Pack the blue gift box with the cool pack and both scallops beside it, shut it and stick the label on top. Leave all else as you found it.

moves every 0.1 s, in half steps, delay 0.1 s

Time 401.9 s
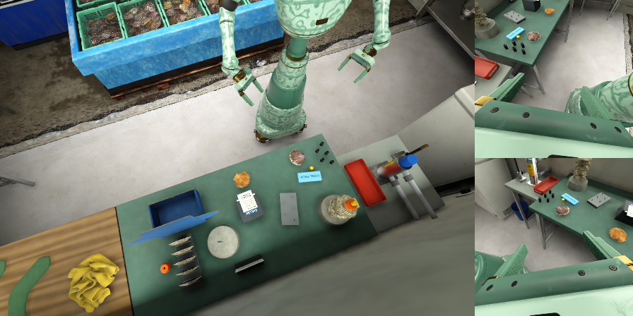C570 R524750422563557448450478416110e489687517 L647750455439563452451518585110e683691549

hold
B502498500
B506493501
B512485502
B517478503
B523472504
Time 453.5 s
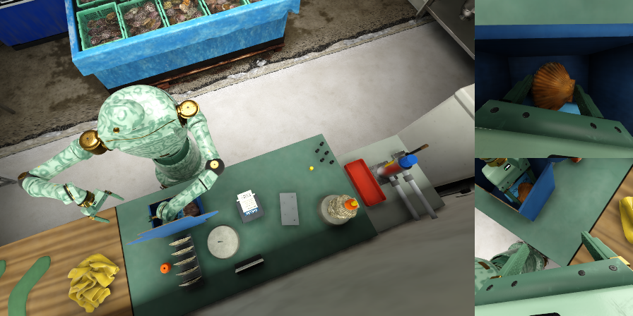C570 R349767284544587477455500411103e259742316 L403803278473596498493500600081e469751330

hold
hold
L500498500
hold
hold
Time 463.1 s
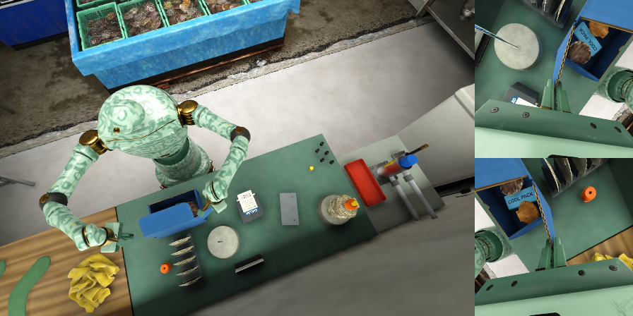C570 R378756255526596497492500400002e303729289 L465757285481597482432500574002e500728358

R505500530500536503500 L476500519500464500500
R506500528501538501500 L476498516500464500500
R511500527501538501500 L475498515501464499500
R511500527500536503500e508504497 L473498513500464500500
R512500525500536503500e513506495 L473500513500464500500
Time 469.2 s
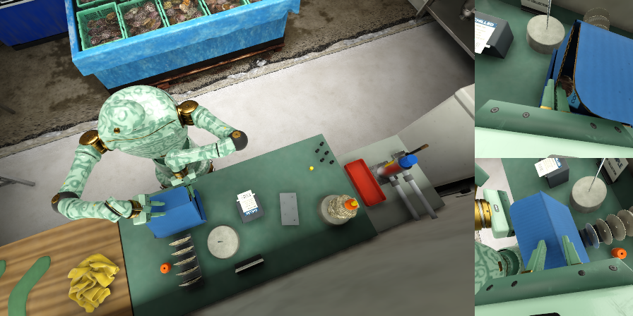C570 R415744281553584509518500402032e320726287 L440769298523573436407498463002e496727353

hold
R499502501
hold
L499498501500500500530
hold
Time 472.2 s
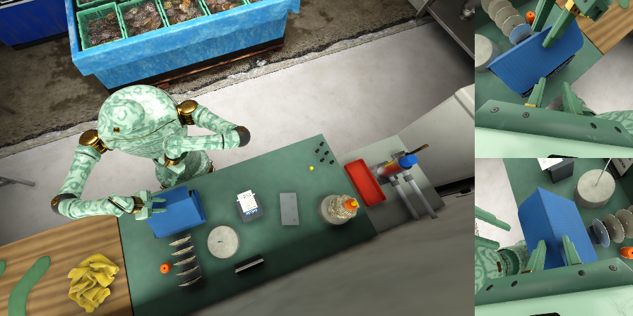C570 R414750287553584510518500402033e316729286 L414750311466581452420501560032e499729355

R497514509 L470522485503532500500
R497514509 L480534484503524500500
R497514506 L495550485
R497518509 L504558484
R496522510 L505556486
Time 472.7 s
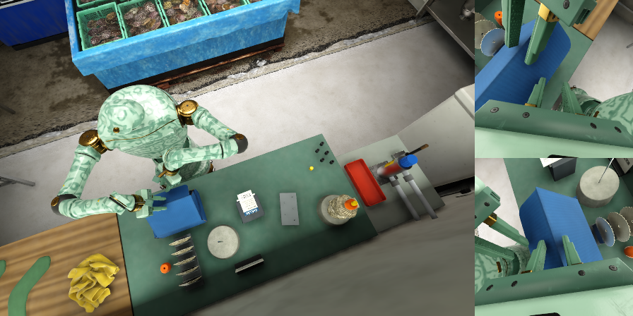C570 R413753289553584509518500402032e315731286 L409760307457582462434500575032e497737352

R495524514 L505554486500500500500
R493524516 L507550487
R493526516 L504544490
R495530517 L503538497
R495534517 L500528503
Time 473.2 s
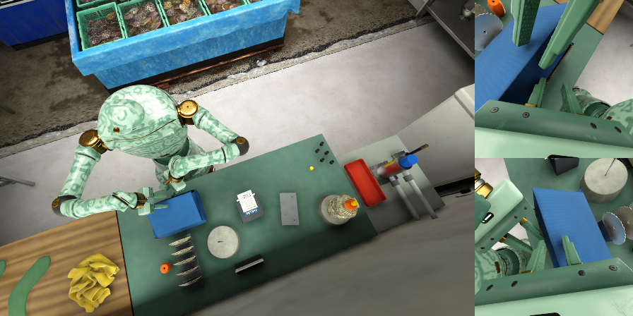C570 R412760292553584509518500402032e313736286 L411773304457582462434500575032e498745353

R493536516 L497514509
R495530514 L497502509
hold
hold
hold
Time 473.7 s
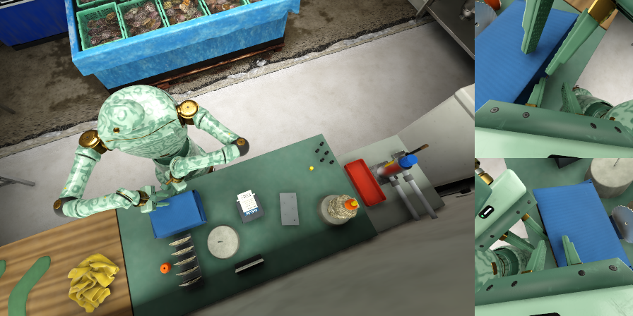C570 R411766295553584509518499402033e311739286 L410777305457582462434500575032e499746353

hold
R497514503 L512482519
R496528507 L528466540500498500500
R496532507 L555466544500492500500
R499530504 L580474535501486499500
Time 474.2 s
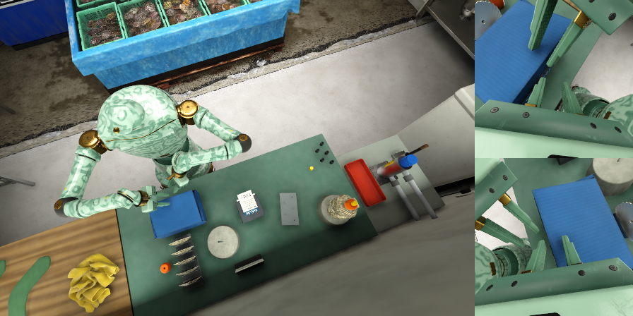C570 R410771296553584509518500402032e310741286 L417771311458582461432500573032e504743361

R500528503 L596482527506480497500
R500526503 L601490521506478497500
R500524500 L604492518506478497500
R500520500 L602492517504478496500
R499516499 L602492517504476496500
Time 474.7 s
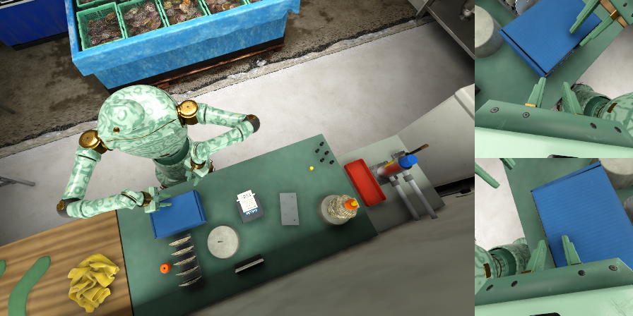C570 R410778296553584509518500402032e310745286 L444768317468584457419500559032e514742386

R499514499 L598492519504476496500
R500508500 L582494515506482497500
L561496511504486498500
L533498506501492499500
L511498503
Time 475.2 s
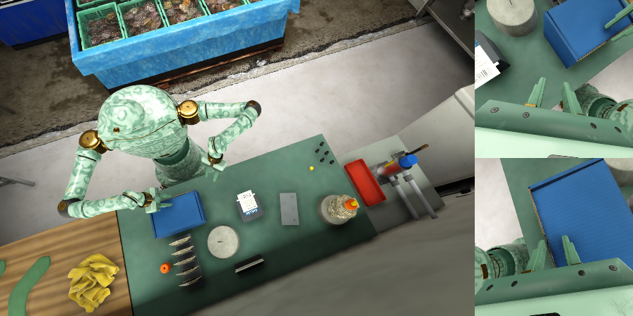C570 R410780296553584509518500402032e309746286 L463767321476586455411499545032e515742402

hold
hold
L499500501
hold
R499486499
R494460497500502500500
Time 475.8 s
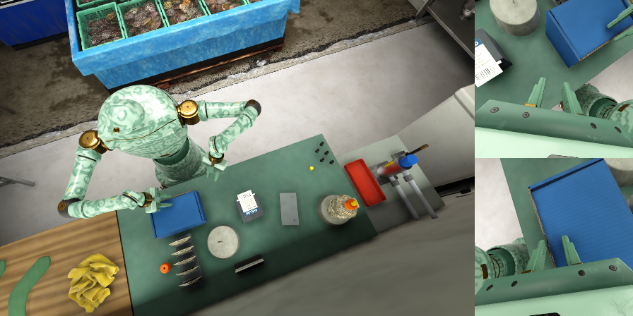C570 R410779296553584509518500402032e309746286 L463767321477586455411500545032e515742402

R474446495500508500500
R440454490500518503500
R415470482500526503500
R403484480500530503500
R400492480500530503500
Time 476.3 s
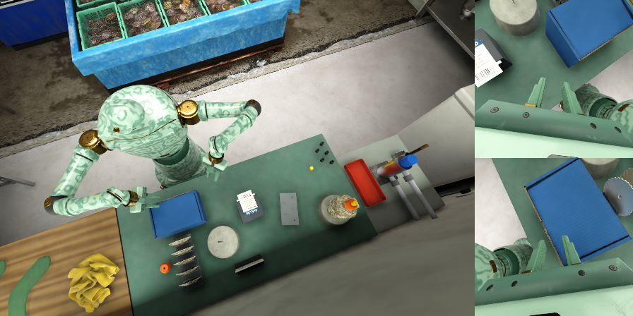C570 R393769292553585500499500400032e294740290 L463767321477586455411500545032e515742402

R400494480500530503500
R398496480502532504500
R400496480502532504500
R400494480499530504500
R402494481499530504500
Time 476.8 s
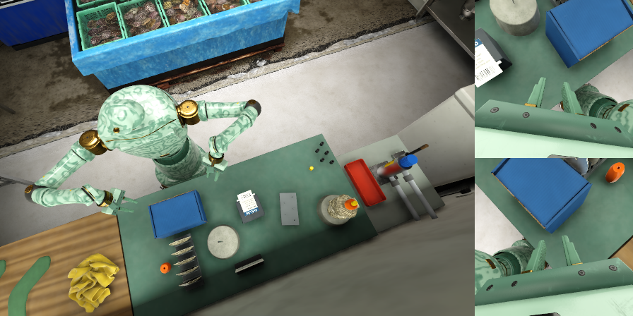C570 R366767287549586485471500404032e270740305 L463767321477586455411500545032e515742402

R412496483502528504500
R430496486500522503500
R453498491500514503500
hold
R496500499
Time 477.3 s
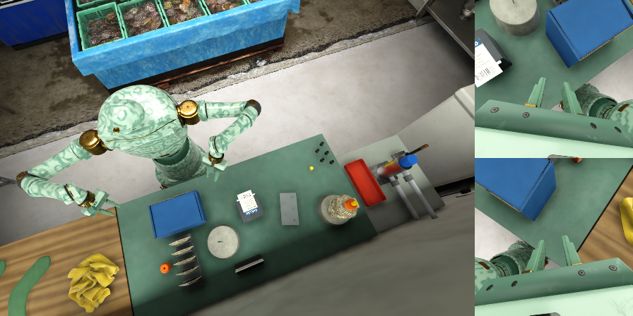C570 R350766283544587477455499411032e259740317 L463767321477586455411500545032e515742402

hold
hold
hold
hold
B496505499
B490513498
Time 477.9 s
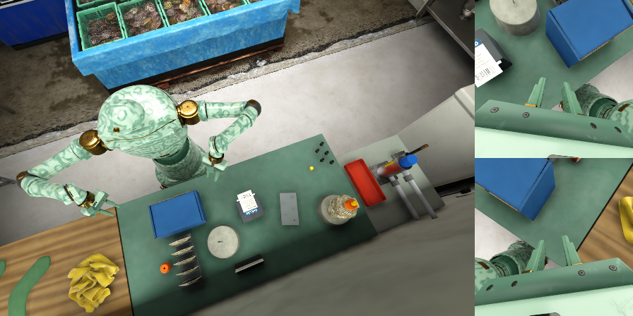C570 R350767284544587477455499411032e260740317 L464767321477586455411500546032e516742402

B483521497
B477528497
B473534496
B471537495
B471537495
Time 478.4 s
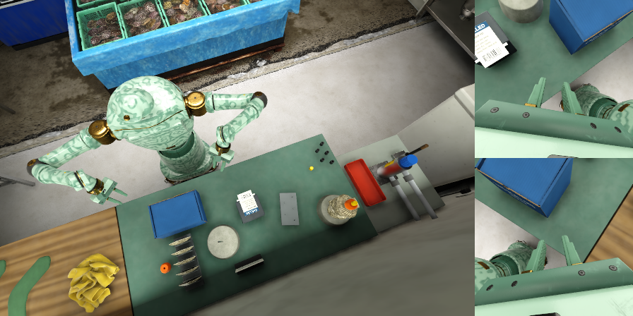C570 R359767301543587477453499412032e270740336 L474767337476586456412500547032e527741417

B473534496
B476530496
B481524497
B488516498
hold
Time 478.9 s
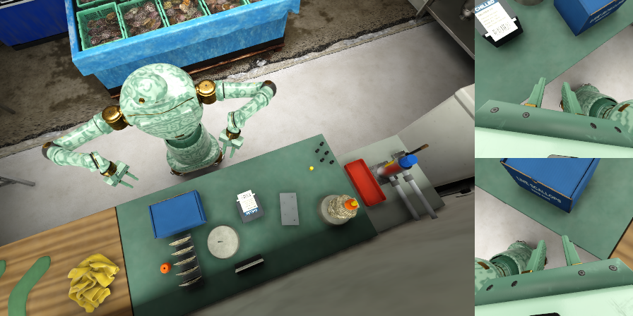C570 R369766318543587476452499412032e279740353 L484767352475586456412500548032e537741431

hold
hold
hold
hold
L509498476490500499510
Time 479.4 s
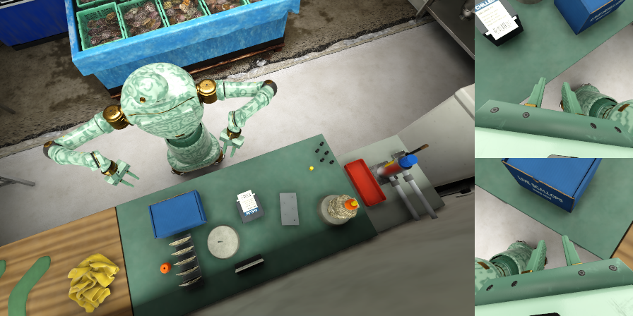C570 R369766317543587476452499412032e279740353 L483767352476586456412500548032e537741431

L518498449479498496500
L529496434471498492500
L536494427466500490500
L538492425463500490500
L536492430464502488500
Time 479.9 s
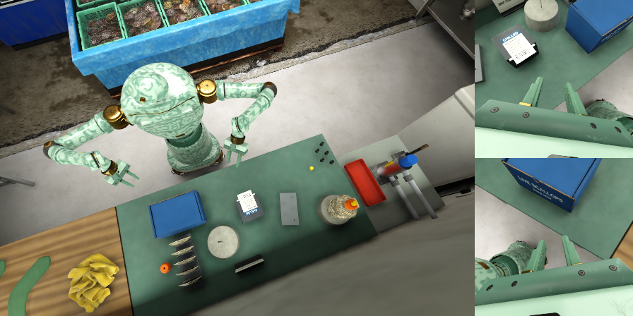C570 R368767317543587476452499412032e279740353 L491766334481573434413518545042e537744429

L536490435466504487500
L535490440464504485500
L534490447466506484500
L531490452467508482500
L529492458468510481500
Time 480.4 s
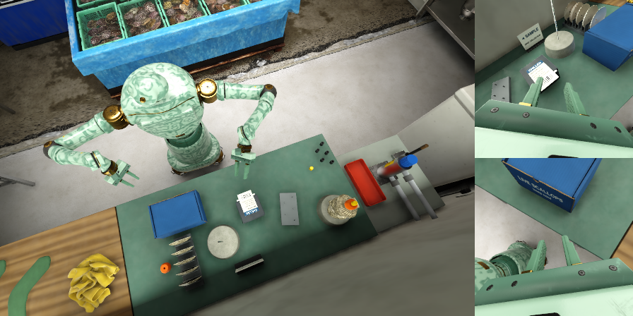C570 R368767317543587476452499412032e279740353 L501763318486552416420544540042e537748429

L525494465468510481500
L520496470471512481500
L516500477474514481500
L511504483474516478500
L508506488477518478500
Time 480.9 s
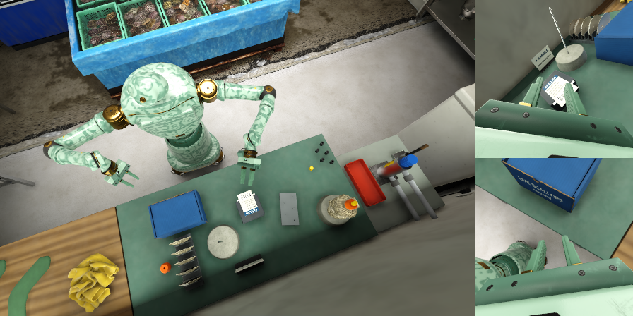C570 R368767317543587476452499412032e279740353 L506763310483531407435568535042e537751430

L504510496480522478500
L499512501481522479500e502488507
L496512504485518483500
L496512507488516486500
L496514507493514487500
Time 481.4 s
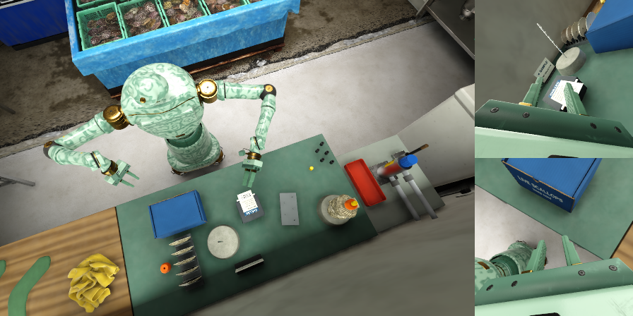C570 R368767317543587476452499412032e279741353 L506767310470520407455583532042e537749431

L495516509493516487500
L492522514491520486500
L491526519491522483500
L488528524491526480500
L487534531491528480500
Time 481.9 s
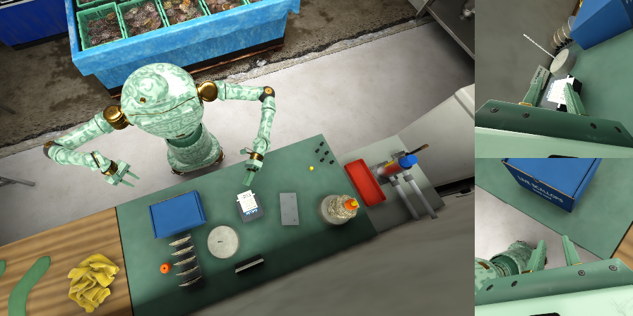C570 R368767317543587476452499412032e279741353 L504773314456520412474591533042e536758434

L488532530491524483500
L491524524494520486500
L495514514
L499504504500504497500
L499500501
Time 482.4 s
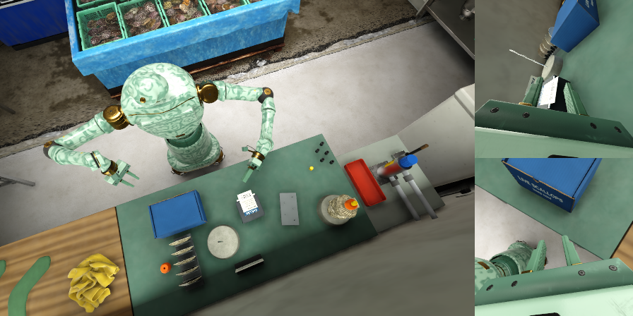C570 R368767317543587476452499412032e279741353 L502779319446521418488594532042e535762436

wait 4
L500500500
hold
hold
hold
L505512486
L513524471
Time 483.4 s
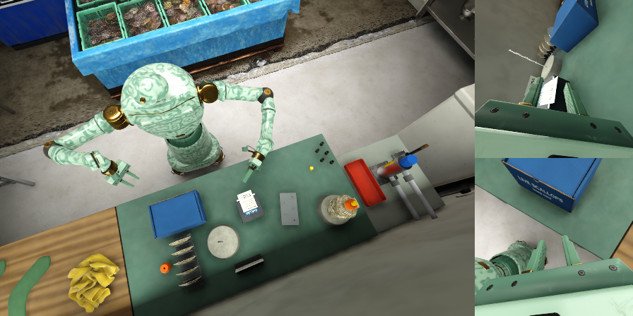C570 R368766317543587476452499412032e279741353 L503780318446521419488594532042e535763434

L516526466
L515520467
L513510471
L512502473
L511500474
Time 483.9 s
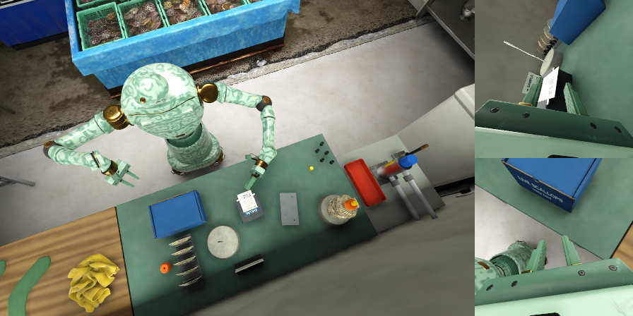C570 R368767317543587476452499412032e279741353 L507785309446521419488594532042e533769425

L509500476500500500500
L505500486
L501498496
hold
hold
L499498501500500500460
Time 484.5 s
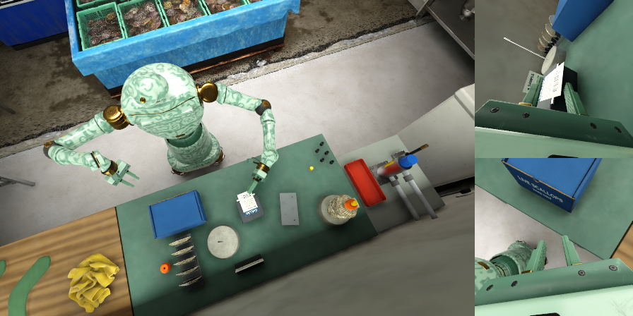C570 R368767317543587476452499412032e279741353 L508785305446521419488594532042e532770422

L499498501500500500460
L500498503500500500469
hold
hold
hold
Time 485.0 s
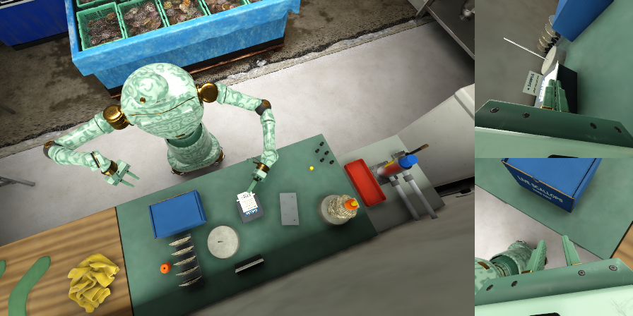C570 R368767317543587476452499412032e279741353 L508785305446521419488594532000e532770422

L499476507
L498450514
L495428520
L483418517
L458424504503500500500
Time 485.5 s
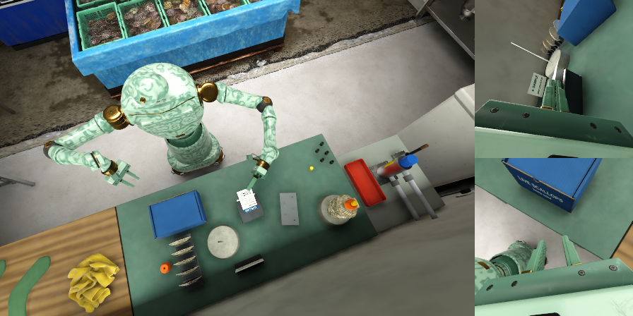C570 R369766317543587476452499412032e279741353 L507773308446521419488594532000e535763425

L430434492
L413446481504500501500e502468466
L410456476506500503500e499468455
L409460474506502503500
L406464474
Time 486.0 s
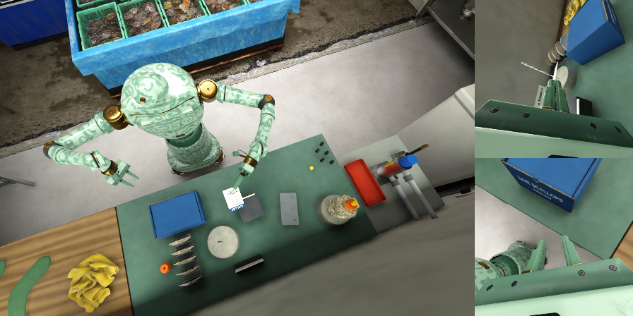C570 R368767317543587476452499412032e279741353 L486758304445524420487592536000e535754415

L406468474504500501500
L406474474506500503500
L406482474506500503500
L410490476506500503500
L410496476506500503500
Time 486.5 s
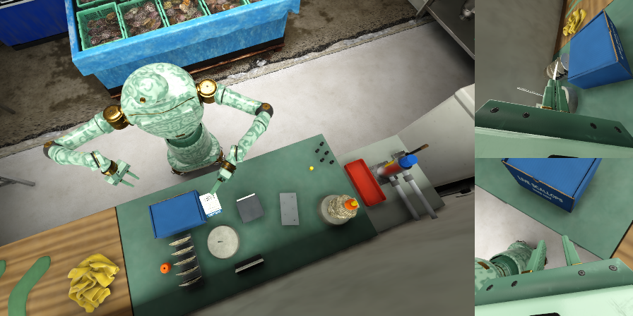C570 R368767317543587476452499412032e279741353 L460751297444526421486590540000e529750397

L410500476
L410506476504500501500
L413510475504500501500
L412512477504500501500
L416512478504498501500e445508445
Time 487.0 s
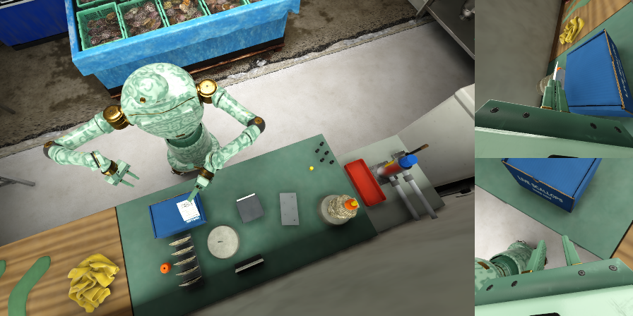C570 R368767317543587476452499412032e279741353 L435753289443529423485588545000e515753379

L425512481504500501500e448504453
L443508485e458506466
L470504494501500501500e478506482
L492500500e494502494
hold
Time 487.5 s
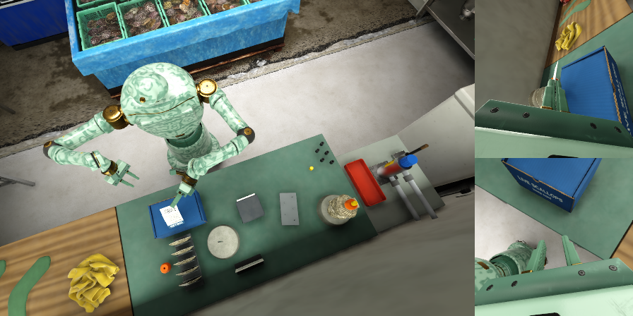C570 R368767317543587476452499412032e279740353 L420756285443531424484587547000e506753371

L501498501
L501502501
L500516506
L497532511
L499538513500502500500
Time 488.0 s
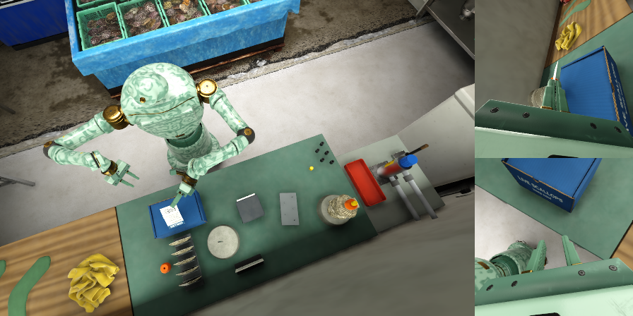C570 R368767317543587476452499412032e279740353 L420758286443531424484587547000e507756372

L498538514
L498536514
L497536511
L497534511
L497530511
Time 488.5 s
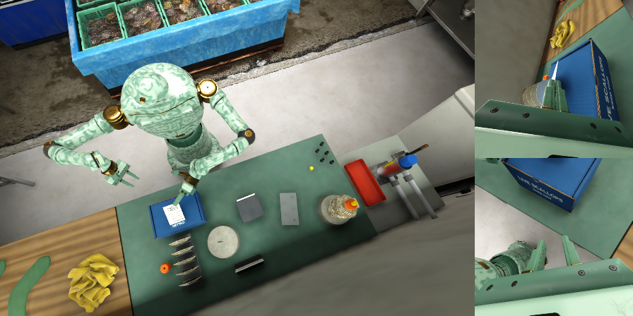C570 R368767317543587476452499412032e279740353 L420769289442531424484587547000e507764374

L496528510499502501500
L497526509
L499516504500500500500
hold
hold
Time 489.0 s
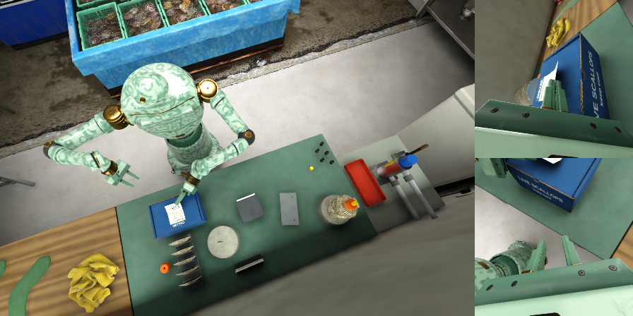C570 R368767317543587476452499412032e279740353 L419775291442530425484587547000e507768376

L500498503500500500513
hold
L500500500
L500500500
hold
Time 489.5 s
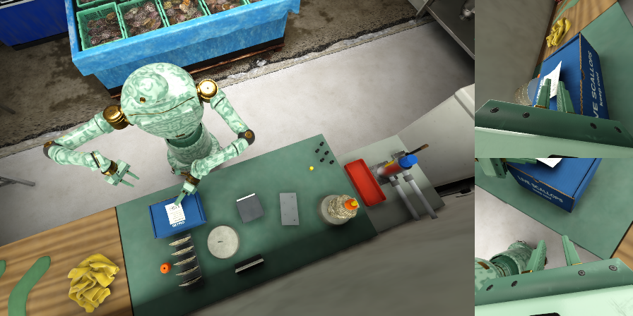C570 R368767317543587476452499412032e279740353 L419775291442530425484587547013e507768376

hold
hold
hold
R522500480500492500508 L494492521
R546502458500484500500 L487480543
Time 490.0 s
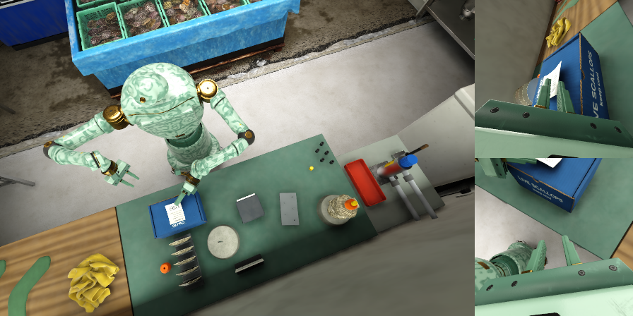C570 R369767317543587476453499412033e281741351 L419775291442530425484587547013e508769376

R562502443500480500500 L491458550
R572502433500476500500 L499436551501500499500e521458504
R577502430500474497500 L531436549e540450522
R577502430500474497500 L568450542e561456549
R579502429499474499500 L589464537
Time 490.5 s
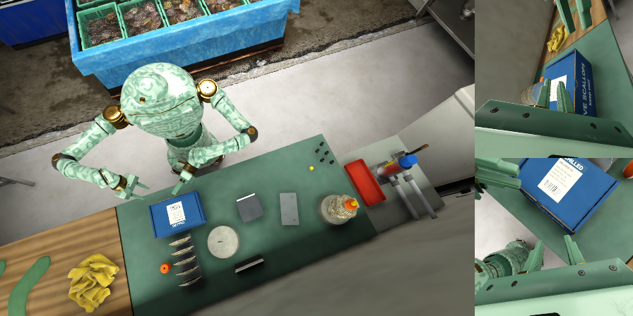C570 R387767299548587487473500404040e300741333 L422762305442531425485587548013e517760382

R577500427499474499500 L594470534
R576500429499474499500 L594474531
R575502430499474499500 L590476530
R577510436499476499500 L578480525
R575520447497480497500 L557484518
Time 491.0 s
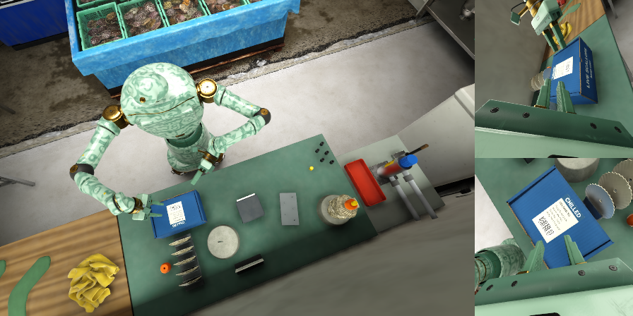C570 R408768280549587500498501400040e327739322 L447755314442531425485587548013e531752404

R557532469499488499500 L531490510
R541538492499496499500
R521524501
hold
hold
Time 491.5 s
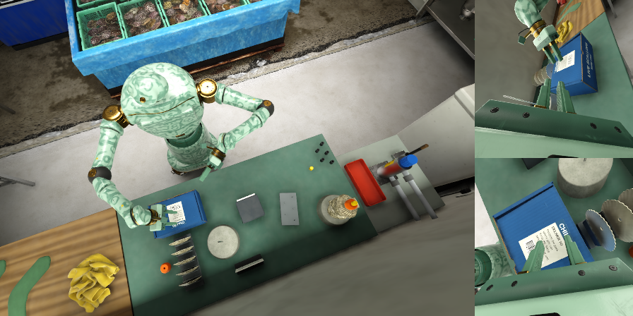C570 R420776274550587503506500400040e339741320 L452753315442531425485587548013e533751408

R499498501
R499502501
R497514506499498501500
R499526510
R499520507
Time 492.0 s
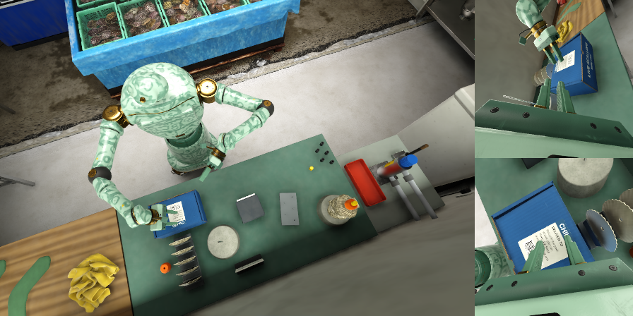C570 R420778275550587503506500400040e338743320 L453753315442531425485587548013e533751408

R499506504
R497492506
R496480513 L500498500
R492478526
R487492537
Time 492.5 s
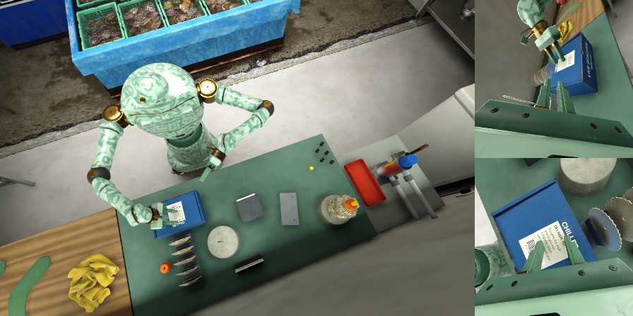C570 R419776277550587503506499400040e335742320 L453753315442531425485587548013e533751408

R489514526
R497526509
R501520501
R500504503
R499490504
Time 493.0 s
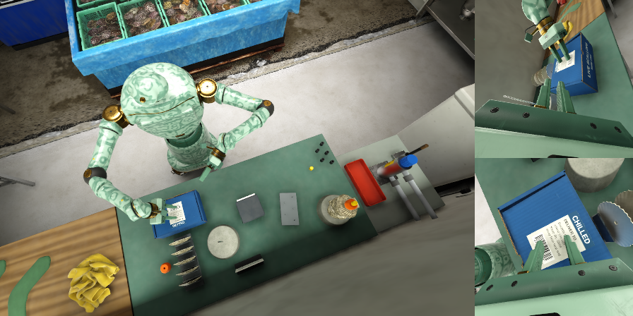C570 R418779281550587502506499400041e331744321 L453753315442531425485587547013e533751408

R496478510
R492478526
R488492536
R491514524
R497528509
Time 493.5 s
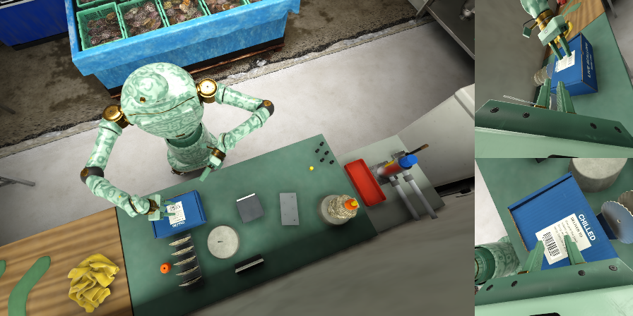C570 R416776287550587502506499400040e327744321 L452753315442531425485587547013e533751408

R500520503
hold
hold
hold
R497478500 L500500500500500500540
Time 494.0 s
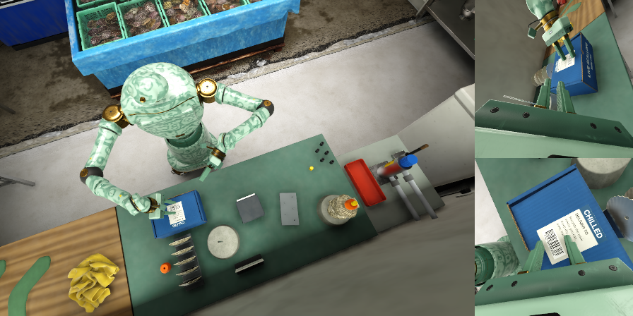C570 R416779287550587502506499400040e326745322 L453753315442531425485587548013e533751408

R489452497 L499498501500500500540
R464440491 L500498503500500500539
R435446485
R416458478
R410468476
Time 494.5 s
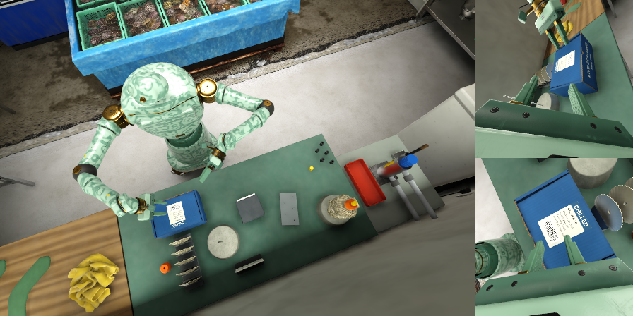C570 R403766284550587503506499400040e319738324 L453753315442531425485587548060e533751408

R407474476
R407474476 L499498501
R409476477
R414476477
R429480482
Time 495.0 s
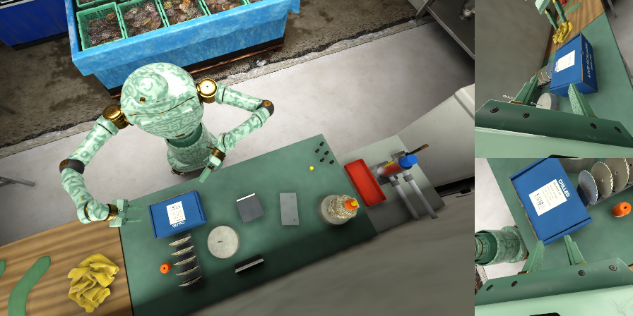C570 R378759277550587503506499400040e307734329 L452753315442531425485587548060e533751408

R449484487
R473492494500500500500
R493496499
R499498501
hold
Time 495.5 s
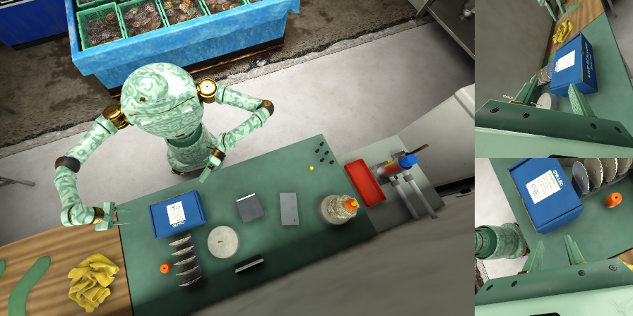C570 R371757275550587503506499400040e305733331 L453753315442531425485587548060e533751408

hold
hold
hold
hold
hold
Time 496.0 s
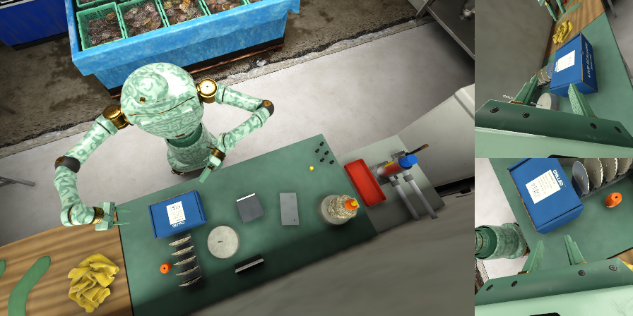C570 R371757275550587503506499400040e305733331 L452753315442531425485587548060e533751408

hold
